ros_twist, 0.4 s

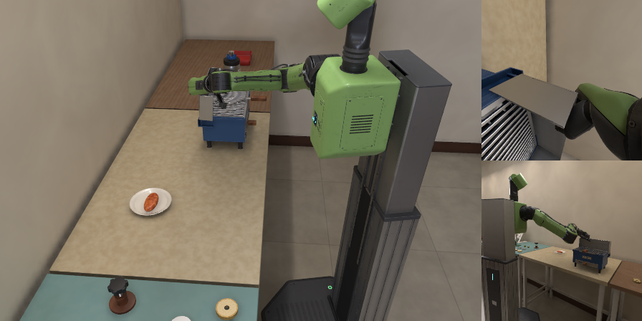R 427 -561 229, -21 -86 -46, 98 -19 -8, 0, tips 16 41 123, 17 53 124, 7 45 62, -10 43 56. Base. Camera 451 959 945, -9 -81 -57, -99 12 -1

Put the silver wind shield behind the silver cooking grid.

twist: {linear: {x: 0.000, y: 0.000, z: -0.019}, angular: {x: 0.00, y: 0.00, z: 0.00}}
gripper: {position: 0.000}
thumb: {thumb_x: 0.000, thumb_y: 0.000, thumb_z: 0.000}
index: {index_x: 0.000, index_y: 0.000, index_z: 0.000}
middle: {middle_x: 0.000, middle_y: 0.000, middle_z: 0.000}
ring: {ring_x: 0.000, ring_y: 0.000, ring_z: 0.000}
cmd_vel: {linear: {x: 0.000, y: 0.000}, angular: {z: 0.000}}
